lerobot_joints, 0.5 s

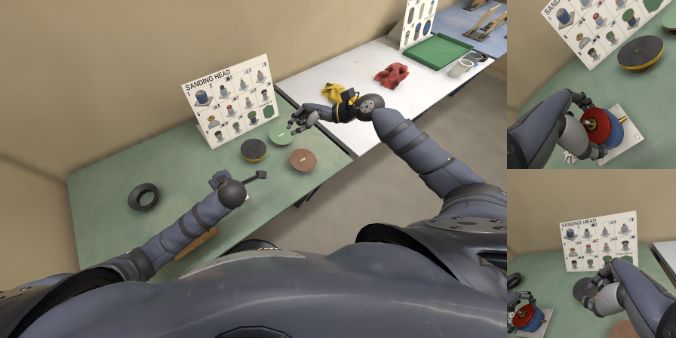R joints 22 58 -26 105 97 -51 18, 500 -203 243, -19 71 -68, 97 26 0, 5, tips 16 33 125, 16 62 125, 7 44 75, -10 40 66, -21 39 60. L joints 13 14 -59 119 -19 -107 75, 378 46 89, 0 0 -100, -92 -39 0, 68, tips 15 -3 124, 24 -86 125, 7 -86 125, -10 -40 66, -21 -39 59. Torso joints 856. Base. Camera 115 -11 689, 48 -7 -87, -14 -99 0
{"right_j1.pos": 22.4, "right_j2.pos": 58.1, "right_j3.pos": -26.0, "right_j4.pos": 105.4, "right_j5.pos": 96.8, "right_j6.pos": -50.7, "right_j7.pos": 17.8, "right_grip.pos": 5, "right_thumb_x.pos": 15.6, "right_thumb_y.pos": 32.5, "right_thumb_z.pos": 124.7, "right_index_x.pos": 15.6, "right_index_y.pos": 61.5, "right_index_z.pos": 125.4, "right_middle_x.pos": 6.6, "right_middle_y.pos": 43.7, "right_middle_z.pos": 74.5, "right_ring_x.pos": -9.7, "right_ring_y.pos": 40.1, "right_ring_z.pos": 65.8, "right_little_x.pos": -21.3, "right_little_y.pos": 39.4, "right_little_z.pos": 59.7, "left_j1.pos": 12.6, "left_j2.pos": 13.8, "left_j3.pos": -59.1, "left_j4.pos": 119.2, "left_j5.pos": -19.5, "left_j6.pos": -107.1, "left_j7.pos": 75.2, "left_grip.pos": 71, "left_thumb_x.pos": 14.6, "left_thumb_y.pos": -3.1, "left_thumb_z.pos": 124.2, "left_index_x.pos": 24.0, "left_index_y.pos": -85.9, "left_index_z.pos": 125.3, "left_middle_x.pos": 6.5, "left_middle_y.pos": -86.2, "left_middle_z.pos": 125.1, "left_ring_x.pos": -9.9, "left_ring_y.pos": -39.9, "left_ring_z.pos": 66.1, "left_little_x.pos": -21.1, "left_little_y.pos": -39.3, "left_little_z.pos": 59.4, "t1.pos": 855.9, "forward.pos": 0.0, "left.pos": 0.0, "turn_left.pos": 0.0}

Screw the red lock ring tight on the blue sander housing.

{"right_j1.pos": 22.3, "right_j2.pos": 58.0, "right_j3.pos": -26.1, "right_j4.pos": 105.3, "right_j5.pos": 96.8, "right_j6.pos": -50.6, "right_j7.pos": 17.7, "right_grip.pos": 5, "right_thumb_x.pos": 15.6, "right_thumb_y.pos": 32.3, "right_thumb_z.pos": 124.8, "right_index_x.pos": 15.7, "right_index_y.pos": 61.6, "right_index_z.pos": 125.9, "right_middle_x.pos": 6.6, "right_middle_y.pos": 43.7, "right_middle_z.pos": 74.6, "right_ring_x.pos": -10.0, "right_ring_y.pos": 40.9, "right_ring_z.pos": 65.2, "right_little_x.pos": -21.1, "right_little_y.pos": 39.4, "right_little_z.pos": 59.8, "left_j1.pos": 18.2, "left_j2.pos": 28.5, "left_j3.pos": -61.8, "left_j4.pos": 125.0, "left_j5.pos": 0.4, "left_j6.pos": -84.4, "left_j7.pos": 53.8, "left_grip.pos": 52, "left_thumb_x.pos": 15.2, "left_thumb_y.pos": -15.4, "left_thumb_z.pos": 124.7, "left_index_x.pos": 24.0, "left_index_y.pos": -79.6, "left_index_z.pos": 125.3, "left_middle_x.pos": 6.5, "left_middle_y.pos": -79.9, "left_middle_z.pos": 125.1, "left_ring_x.pos": -9.9, "left_ring_y.pos": -39.9, "left_ring_z.pos": 64.1, "left_little_x.pos": -21.0, "left_little_y.pos": -39.3, "left_little_z.pos": 58.4, "t1.pos": 856.6, "forward.pos": 0.1, "left.pos": 0.0, "turn_left.pos": 0.0}
